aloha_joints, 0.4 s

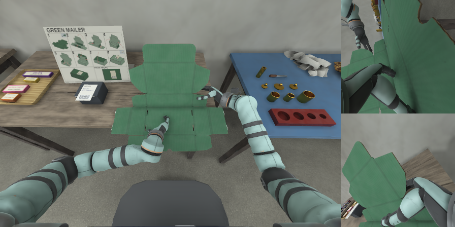R joints 25 24 -4 90 100 -60 54, 554 -129 901, -3 99 -12, 98 0 -22, 70, tips 13 -2 104, 17 81 105, 3 81 105. L joints 35 30 -67 115 3 -93 45, 443 66 790, 62 45 -64, -63 77 -7, 81, tips 11 11 102, 12 -93 102, 3 -92 104. Torso joints 228. Base. Head 0 48. Camera 142 -1 1340, 56 0 -83, 0 -100 0
[0.604, 0.515, -1.162, 2.014, 0.049, -1.623, 0.780, 1.00, 0.011, 0.011, 0.102, 0.012, -0.093, 0.102, 0.003, -0.092, 0.104, 0.441, 0.414, -0.066, 1.577, 1.749, -1.040, 0.935, 0.87, 0.013, -0.002, 0.104, 0.017, 0.081, 0.105, 0.003, 0.081, 0.105, 0.228, 0.000, 0.000, 0.000, 0.000, 0.837]

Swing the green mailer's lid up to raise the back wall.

[0.606, 0.509, -1.156, 1.997, 0.070, -1.632, 0.772, 1.00, 0.012, 0.013, 0.102, 0.017, -0.091, 0.103, 0.004, -0.093, 0.103, 0.254, 0.389, -0.035, 1.821, 1.731, -0.981, 0.818, 0.85, 0.013, -0.003, 0.105, 0.018, 0.076, 0.106, 0.003, 0.080, 0.105, 0.228, 0.000, 0.000, 0.000, 0.000, 0.837]
